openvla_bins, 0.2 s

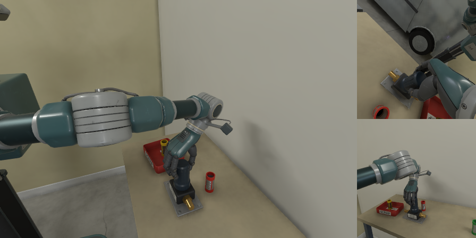R 13 166 590, 1 89 46, -84 25 -48, 41, tips 15 19 124, 22 75 126, 4 76 126, -13 68 121, -28 70 109. Base. Camera 535, -1 -89 -46

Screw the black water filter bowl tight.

127 128 128 128 198 164 71 128 128 128 128 128 128 128 128 128 128 128 128 128 128 128 128 128 128
